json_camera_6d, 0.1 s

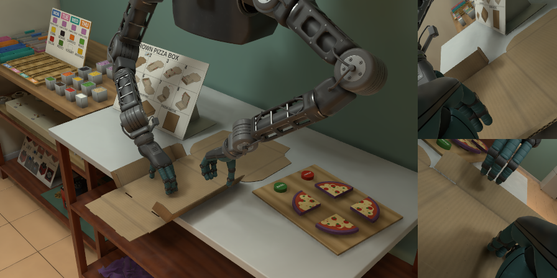R -149 138 1640, 2 88 47, 70 33 -64, 96, tips 15 -8 123, 21 104 125, 4 104 125, -13 105 121. L 38 119 1547, 0 87 49, 69 35 -63, 49, tips 15 -15 124, 21 -79 125, 4 -79 125, -12 -79 122. Base. Camera 1793, 0 -87 -49
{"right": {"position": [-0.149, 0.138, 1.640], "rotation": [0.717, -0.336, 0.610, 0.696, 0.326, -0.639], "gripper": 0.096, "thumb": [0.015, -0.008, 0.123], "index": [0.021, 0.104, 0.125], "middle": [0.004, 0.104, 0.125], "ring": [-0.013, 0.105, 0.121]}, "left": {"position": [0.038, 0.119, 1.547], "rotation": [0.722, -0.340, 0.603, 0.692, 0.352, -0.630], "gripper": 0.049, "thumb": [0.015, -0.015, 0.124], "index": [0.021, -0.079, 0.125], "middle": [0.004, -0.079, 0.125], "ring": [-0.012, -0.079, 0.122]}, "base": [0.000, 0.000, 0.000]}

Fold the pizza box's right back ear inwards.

{"right": {"position": [-0.150, 0.141, 1.647], "rotation": [0.716, -0.341, 0.609, 0.698, 0.341, -0.630], "gripper": 0.082, "thumb": [0.014, -0.006, 0.124], "index": [0.021, 0.105, 0.125], "middle": [0.004, 0.097, 0.127], "ring": [-0.013, 0.105, 0.121]}, "left": {"position": [0.070, 0.126, 1.590], "rotation": [0.722, -0.342, 0.601, 0.692, 0.352, -0.631], "gripper": 0.049, "thumb": [0.015, -0.015, 0.124], "index": [0.021, -0.079, 0.125], "middle": [0.004, -0.079, 0.125], "ring": [-0.012, -0.079, 0.122]}, "base": [0.000, 0.000, 0.000]}
